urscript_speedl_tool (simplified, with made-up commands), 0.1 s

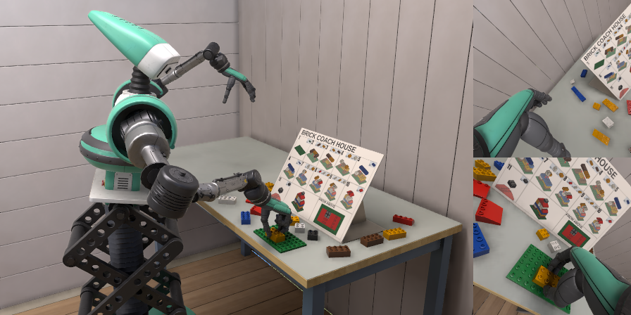R 112 637 1272, 1 100 1, 89 -1 47, 25, tips 14 26 124, 22 66 125, 6 66 125, -10 43 55, -22 42 51. L 5 313 1802, 0 100 0, -97 0 -23, 96, tips 15 12 123, 21 -106 124, 4 -106 125, -13 -107 122, -28 -104 102. Base. Camera 1426, 0 30 96, 100 1 0

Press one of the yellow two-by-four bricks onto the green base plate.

right: speedl(in_tool([0.002, -0.002, 0.030, 0.00, 0.00, 0.00]), a=5)
right: rq_move(227)
right: set_thumb([0.000, 0.000, 0.000])
right: set_index([0.001, -0.007, -0.011])
right: set_middle([0.000, 0.000, 0.000])
right: set_ring([0.000, 0.000, 0.000])
right: set_little([0.000, 0.000, 0.000])
left: speedl(in_tool([0.000, 0.000, 0.000, 0.00, 0.00, 0.00]), a=5)
left: rq_move(0)
left: set_thumb([0.000, 0.000, 0.000])
left: set_index([0.000, 0.000, 0.000])
left: set_middle([0.000, 0.000, 0.000])
left: set_ring([0.000, 0.000, 0.000])
left: set_little([0.000, 0.000, 0.000])
set_base([0.000, 0.000, 0.00])
